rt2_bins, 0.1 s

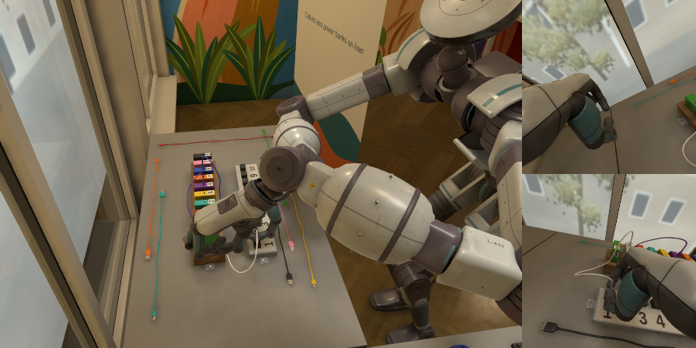R 707 180 50, 12 36 -92, 98 -16 6, 0, tips 23 46 134, 28 67 137, 9 56 79. L 819 384 238, 11 4 -99, -99 -13 -11, 7, tips 24 -39 134, 26 -77 135, 9 -55 93. Base. Camera 811 942 880, -12 -78 -61, -99 15 0

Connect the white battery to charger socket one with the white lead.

0 128 128 128 128 128 128 255 127 118 132 126 139 132 128 127 131 139 115 126 127 130 127 245 128 128 128 128 128 128 127 128 128 128 128 128
